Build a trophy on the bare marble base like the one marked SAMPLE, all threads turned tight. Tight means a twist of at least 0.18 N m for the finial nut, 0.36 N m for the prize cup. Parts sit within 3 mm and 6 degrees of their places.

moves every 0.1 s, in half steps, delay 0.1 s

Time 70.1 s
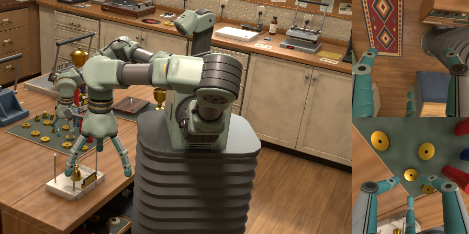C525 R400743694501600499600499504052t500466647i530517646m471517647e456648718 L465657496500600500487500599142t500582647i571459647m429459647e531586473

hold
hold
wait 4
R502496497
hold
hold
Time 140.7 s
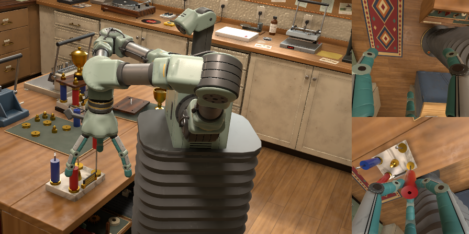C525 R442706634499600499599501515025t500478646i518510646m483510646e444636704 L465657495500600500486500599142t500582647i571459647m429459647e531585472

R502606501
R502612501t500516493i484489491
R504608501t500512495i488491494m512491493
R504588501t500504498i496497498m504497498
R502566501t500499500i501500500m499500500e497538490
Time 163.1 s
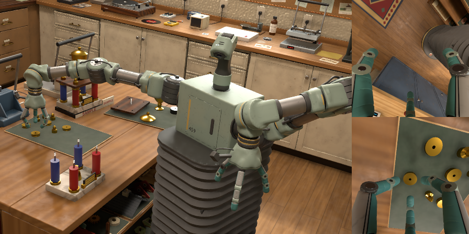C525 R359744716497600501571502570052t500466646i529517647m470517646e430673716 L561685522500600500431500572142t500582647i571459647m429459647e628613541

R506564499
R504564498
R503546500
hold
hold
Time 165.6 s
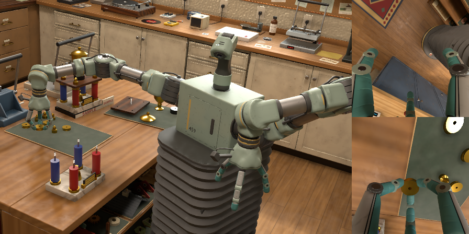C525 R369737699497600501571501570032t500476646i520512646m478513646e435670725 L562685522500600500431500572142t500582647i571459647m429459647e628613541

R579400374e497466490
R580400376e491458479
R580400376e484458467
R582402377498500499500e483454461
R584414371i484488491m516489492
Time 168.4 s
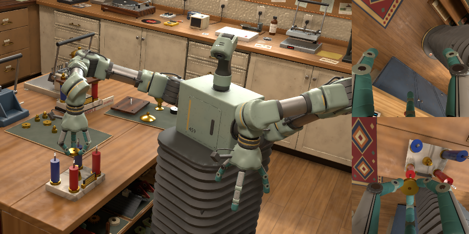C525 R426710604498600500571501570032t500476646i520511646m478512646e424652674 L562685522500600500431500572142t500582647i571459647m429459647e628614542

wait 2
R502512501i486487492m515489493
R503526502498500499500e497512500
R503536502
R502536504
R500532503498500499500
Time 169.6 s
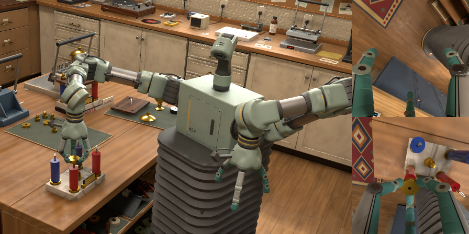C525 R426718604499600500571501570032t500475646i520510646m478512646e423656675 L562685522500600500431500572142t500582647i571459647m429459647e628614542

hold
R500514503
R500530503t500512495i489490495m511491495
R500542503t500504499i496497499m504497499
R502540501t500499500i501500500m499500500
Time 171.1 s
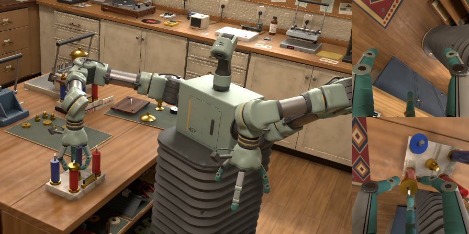C525 R426724605498600499571502571052t500466647i530517646m471517646e422660675 L562685521500600500431500572142t500582647i571459647m429459647e628614542

R474432596500490500500
R465444630500486500500
R459458652500484500500
R457470665501482498500
R454482670501482498500
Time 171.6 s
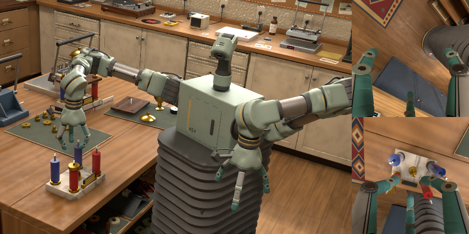C525 R420714626498600499565502576052t500466647i530517647m471517646e425655694 L562685522500600500431500572142t500582647i571459647m429459647e628614542

R454496670501482498500
R455514669501482498500
R456530667503482500500
R456542667502482501500
R457550665502482501500
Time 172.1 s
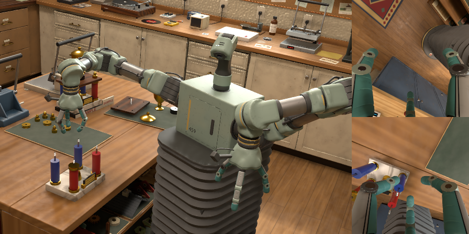C525 R411715658499600499556501583052t500466647i530517647m471517646e434662722 L562685522500600500431500572142t500582647i571459647m429459647e628614541

R457552665502482501500
R457554663503482500500
R455554664503482500500
R455554664503482500500e563556557
R457554665502482501500e556544549
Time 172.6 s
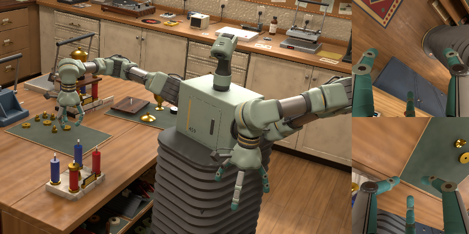C525 R402726690500600499546501589052t500466647i530517647m471517646e448676741 L562685522500600500431500572142t500582647i571459647m429459647e628614541

R457554663502482501500e548536539
R459556662502482501500e540526530
R459554659502482501500e529522521
R461554653502482501500
R467550631502484501500
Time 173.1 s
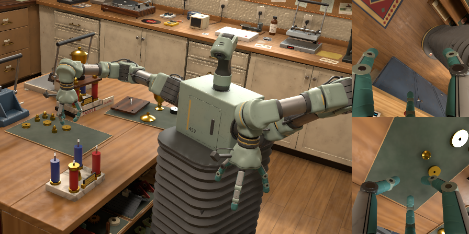C525 R394737721500600499535501594052t500466647i530517647m471517646e458683749 L561685522500600500431500572142t500582647i571459647m429459647e628614541

R474544604502488501500
R486528566
R493514534
hold
hold
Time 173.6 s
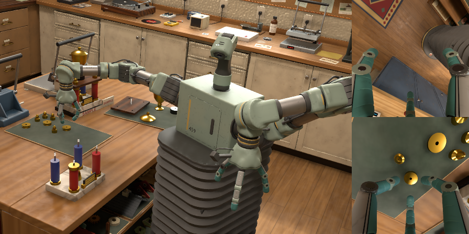C525 R389744737500600500529500596052t500466647i530517647m471517646e459683749 L561685522500600500431500572142t500582647i571459647m429459647e628613541

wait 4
R504496498
R505494496
hold
hold
hold
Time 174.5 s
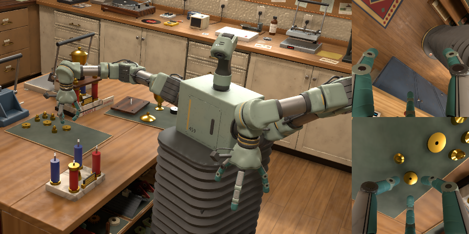C525 R389744737500600500529500596052t500466647i530517647m471517646e459684749 L561685522500600500431500572142t500582647i571459647m429459647e628613541

hold
R502522501
R502546501t500504500i497498500m503499500
R502564501t500512500i490494500m510495500e495516494
R502564501t500506500i495497500m505498500e493518493
R502546501t500505498i494496498m506496498
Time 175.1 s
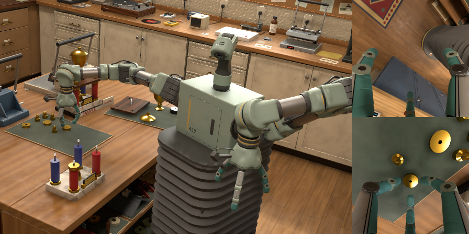C525 R389749737500600500529500596044t500470647i526515647m474515646e459684749 L561685522500600500431500572142t500582647i571459647m429459647e628613541

Rt500503500i497499500m502499500
Rt500499501i499500501m500500501
Rt500504499i494497498m505497499
R504502501t500510496i487492494m513492494
Rt500515494i482489491m518489491
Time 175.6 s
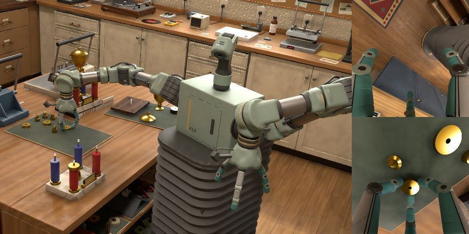C525 R389755737500600500529500596035t500474647i522513646m478513646e458686748 L562685522500600500431500572142t500582647i571459647m429459647e628613541

R503496500t500514494i484489491
R505478489m516490492
R508454471i485490492
R511424442
R515404415
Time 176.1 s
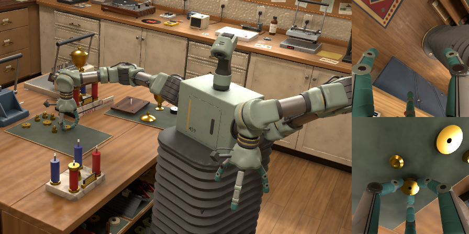C525 R390753736500600500529500596032t500475646i520512645m479512645e459686749 L561685522500600500431500572142t500582647i571459647m429459647e628613541

R518396391e481478489
R521396376e469474481
R523398367e461470472
R523400362e453466462
R523400362
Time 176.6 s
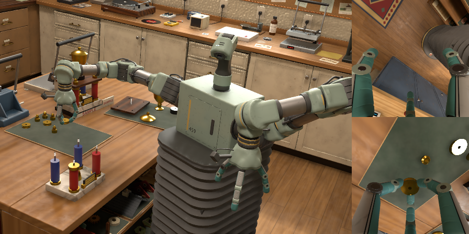C525 R392735716499600500529500596032t500475646i520512645m479512645e456681747 L562685522500600500431500572142t500582647i571459647m429459647e628614541

R523400362
R525402364
R525404361
R525414356
R526426352i486489492m515489492
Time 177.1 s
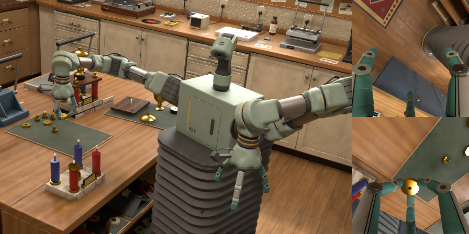C525 R396717689499600500529500596032t500475646i520512645m479512645e445673738 L561685522500600500431500572142t500582647i571459647m429459647e628613541

R528448346
R528468339
R529484334
R527492333e446458379
R527496333e450462367
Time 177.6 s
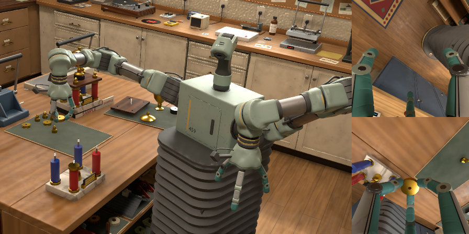C525 R400707660500600501529500596032t500475646i520512645m479512645e433662720 L562685522500600500431500572142t500582647i571459647m429459647e628613541

R529498334498500499500
R528502339
R528508346
R523512370
R519516396
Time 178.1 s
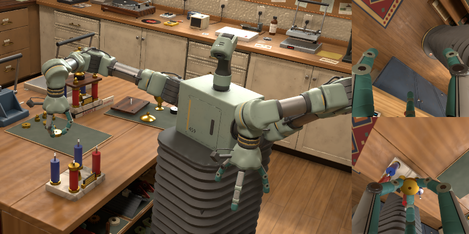C525 R405707628500600501529499596032t500475646i520512645m479512645e425656695 L562685522500600500431500572142t500582647i571459647m429459647e628613541

R513514436
hold
hold
R501498498
Ri487489493
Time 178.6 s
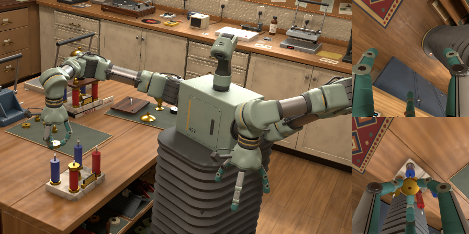C525 R407710614500600500529500596032t500475646i520512645m479512645e423656683 L562685522500600500431500572142t500582647i571459647m429459647e628614542

hold
R502500501
R500512503
R502526504
R502534504
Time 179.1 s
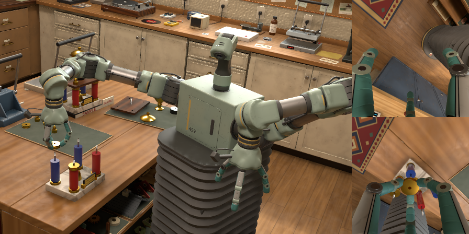C525 R407711614500600500529500596032t500475646i520511645m479512645e423657682 L562685522500600500431500572142t500582647i571459647m429459647e628614542

R500536503
R500530503
R502526501
R502518501
hold
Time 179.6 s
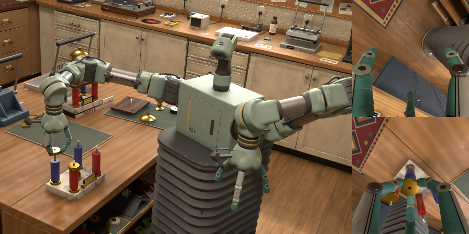C525 R407718614500600500529500596032t500475646i520511645m479512645e422660683 L562685522500600500431500572142t500582647i571459647m429459647e628614542

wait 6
R500498503
hold
hold
R500514503
R500530503t500511495i490491495m511491494
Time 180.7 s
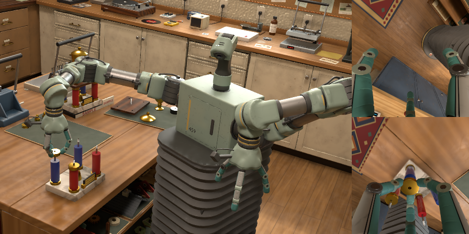C525 R407719614500600500529500596032t500475646i520511645m479512645e422661683 L562685522500600500431500572142t500582647i571459647m429459647e628614542

R502540504t500504499i497497499m504497499
R503540502t500499500i500501500m499500500
R503528502t500498500i502501500m498501500
R502514501t500497500i502502500m497502500
Rt500497500i503502500m497502500
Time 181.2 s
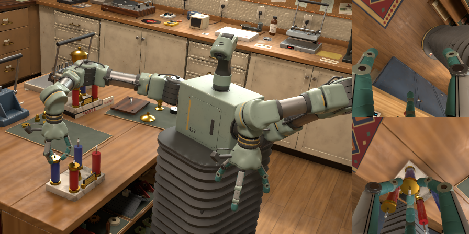C525 R407726614500600500529500596037t500472646i522512646m478513646e422665683 L562685522500600500431500572142t500582647i571459647m429459647e628614542

Rt500494500i506504500m494504500
Rm495503501
Ri505503501m496502501
R500492503m498501501
R500470507
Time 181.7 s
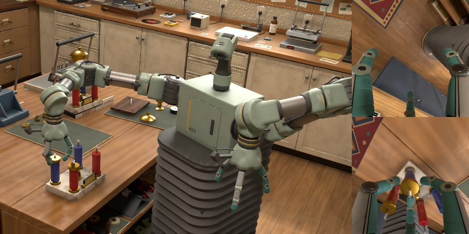C525 R407726614500600500529500596051t500466646i529517646m471516647e422665683 L562685522500600500431500572142t500582647i571459647m429459647e628614542

R498444513m499501500
R494422530
R487414550
R476430583500502503500
R465456612
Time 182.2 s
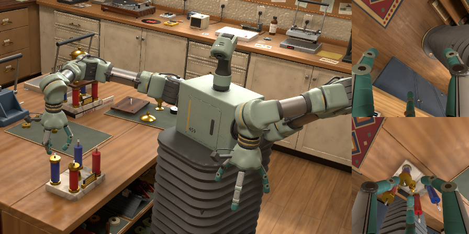C525 R405715619500600500529500596052t500466646i530517647m470517647e423660686 L562685522500600500431500572142t500582647i571459647m429459647e628614542

R457484638502504504500
R452502652502504504500
R450512661
R449516662502504504500
R448518664502504504500
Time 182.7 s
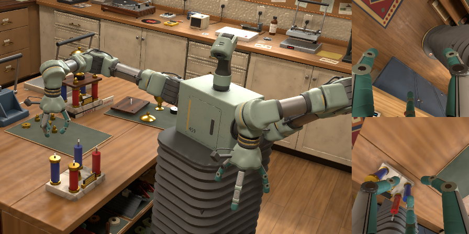C525 R396713646498600501531500595052t500466646i530517647m470517647e427660706 L562685522500600500431500572142t500582647i571459647m429459647e628614541

R448518664504504505500
R450522665
R449528662504504505500
R450538661
R452544659502504504500
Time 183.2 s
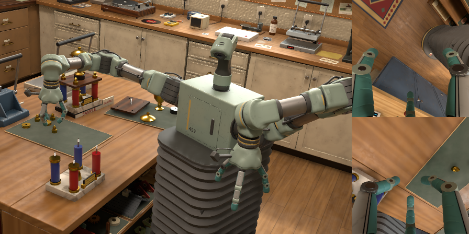C525 R386718677495600502533500594052t500466646i530517647m470517647e436666726 L562685522500600500431500572142t500582647i571459647m429459647e628614541

R452548659502504504500
R453550658504504505500
R453552658
R451552656503502507500
R451554656
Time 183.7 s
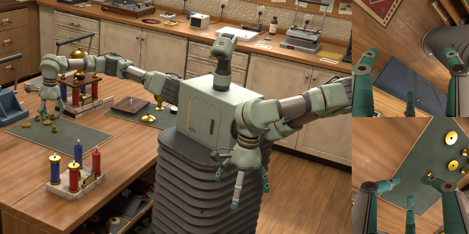C525 R376728707493600503535499594052t500466646i530517647m470517647e443672736 L561685522500600500431500572142t500582647i571459647m429459647e628614541

R452554655503504507500
R455554651
R458554644502504504500
R463548623502504504500
R470540599
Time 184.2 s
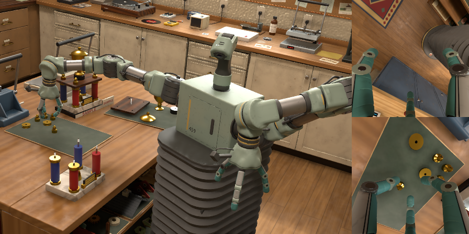C525 R367739736491600504537500593052t500466646i530517647m470517647e443674736 L561685522500600500431500572142t500582647i571459647m429459647e628613541

R482524563
R490510535502500504500
hold
hold
hold
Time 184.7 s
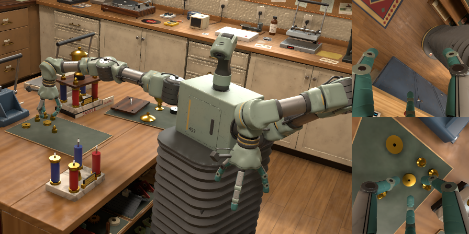C525 R364744747490599505538499593052t500466646i530517647m470517647e438675729 L561685522500600500431500572142t500582647i571459647m429459647e628614541

hold
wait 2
R506496499
R507496497
hold
hold
